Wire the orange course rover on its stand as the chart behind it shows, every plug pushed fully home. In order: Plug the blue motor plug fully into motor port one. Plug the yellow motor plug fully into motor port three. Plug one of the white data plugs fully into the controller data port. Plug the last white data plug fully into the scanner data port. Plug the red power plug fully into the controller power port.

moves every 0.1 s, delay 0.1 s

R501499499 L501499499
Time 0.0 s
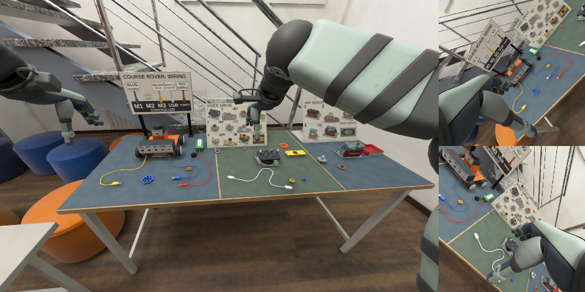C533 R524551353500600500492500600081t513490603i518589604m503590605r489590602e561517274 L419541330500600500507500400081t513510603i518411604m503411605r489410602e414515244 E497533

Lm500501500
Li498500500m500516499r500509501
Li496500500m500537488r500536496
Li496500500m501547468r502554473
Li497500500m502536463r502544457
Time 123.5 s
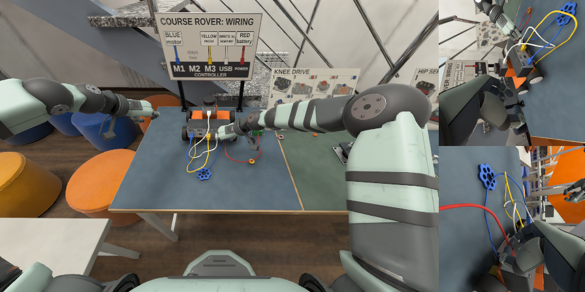C548 R504619364496588547400500491000t517530589i516544591m505537558r492534552e563535299 L433587359477585548410500456011t514477591i514444591m506463563r492466555e393532265 E500549

R504499505501504500500m500500497r500500498
R504499504e504500499
hold
R504499505501502500500m500501498r500501498
hold
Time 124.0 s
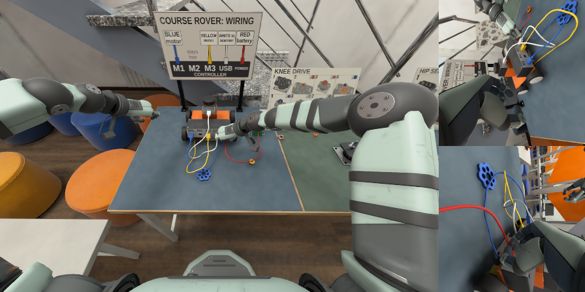C549 R504618363497588548400500493000t517531590i516544591m505537554r492534549e564534298 L433587359477585548410500456011t514477591i514444591m506463563r492466555e393532264 E500549

hold
R503499503r500501499
R503499501t499509496i501492495m500500501r500500501
R503499500t499500499i500503499m500499505r500499505
R502498500t498493501i498510500
R501495498500501501500t497491502i496512500m500498507r500499505
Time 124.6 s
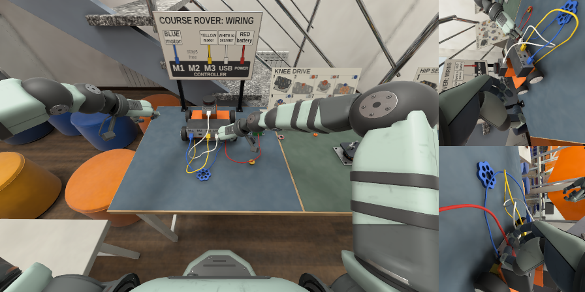C549 R505618363498588548400500495000t517531590i519545591m505537555r492535549e564534296 L433588358477585547410500456011t514477591i514444591m506463563r492466555e393532263 E500549

R501490496500502501500t497491502i497510501m500500505r500500504
R501483495500503500500t498496500i498504500m500500504
R501478495i499500500
R501479496500501500500t500501500
R501484498
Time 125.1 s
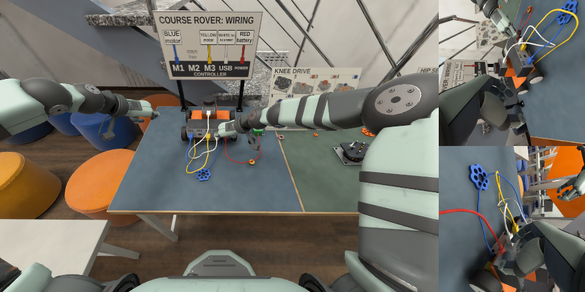C549 R505612361499588548400500498012t514522590i514557591m505536562r492534555e565529293 L433587358477585547410500456011t514477591i514444591m506463563r492466555e393532263 E500549

R501491499
hold
hold
hold
R503494496
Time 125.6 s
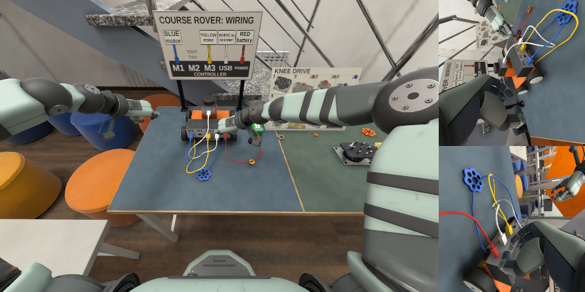C549 R505607361500588548400500499011t514523591i514556591m505536562r492534556e565527291 L433587358477585547410500456011t514477591i514444591m506463563r492466555e393532263 E500549

R507488492
R515482487
R523478484
R533478483
R540481483
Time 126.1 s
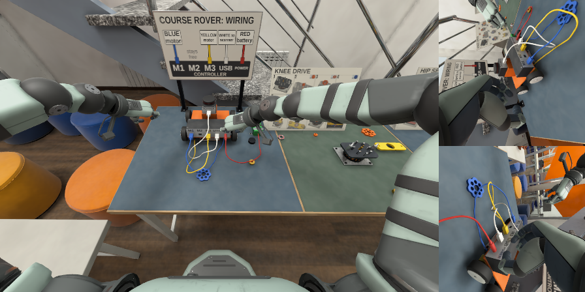C549 R513599356500588548400500499011t514523591i514556591m505536562r492534556e570522285 L433587358477585547410500456011t514477591i514444591m506463563r492466555e393532263 E500549

R545486485
R546491487500501500500
R544494489e528502480
R539496491
R529498493
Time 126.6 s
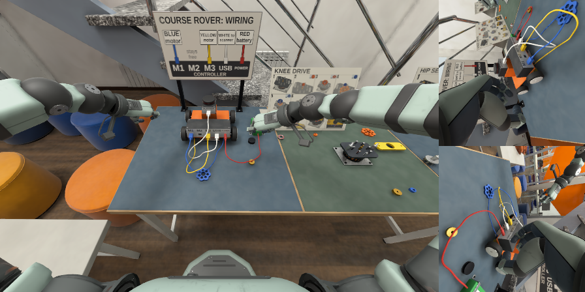C549 R536593349499587549400500500011t514523591i514556591m505536562r492534556e586518271 L433587358477585547410500456011t514477591i514444591m506463563r492466555e393532263 E500549

R519499496
R509499498
hold
hold
hold
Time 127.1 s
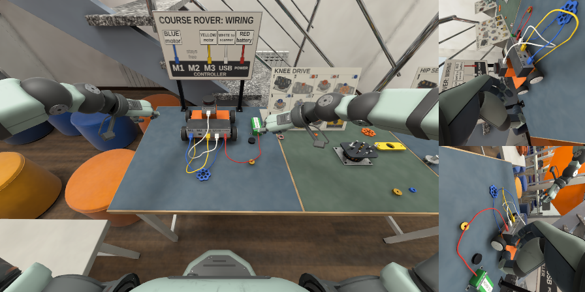C549 R543593348500587548400500500011t514523591i514556591m505536562r492534556e591519267 L433587358477585547410500456011t514477591i514444591m506463563r492466555e393532263 E500549

hold
hold
hold
hold
hold
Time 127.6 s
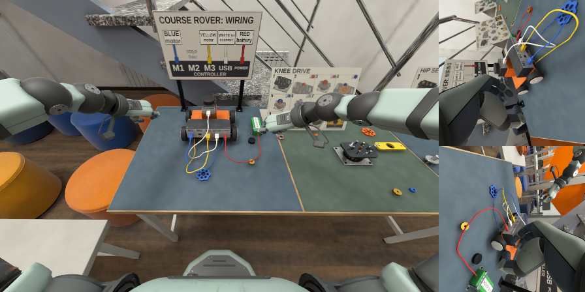C549 R543593348500587548400500500011t514523591i514556591m505536562r492534556e591519267 L433587358477585547410500456011t514477591i514444591m506463563r492466555e393532263 E500549

hold
hold
hold
hold
hold
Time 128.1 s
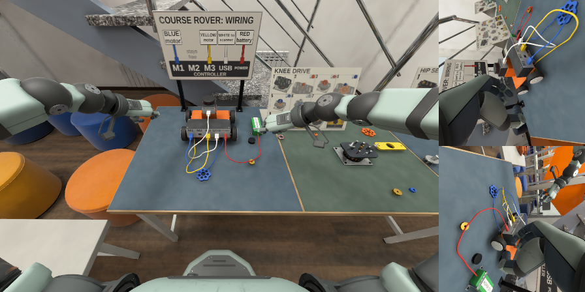C549 R543593348500587548400500500011t514523591i514556591m505536562r492534556e591519267 L433587358477585547410500456011t514477591i514444591m506463563r492466555e393532263 E500549

done
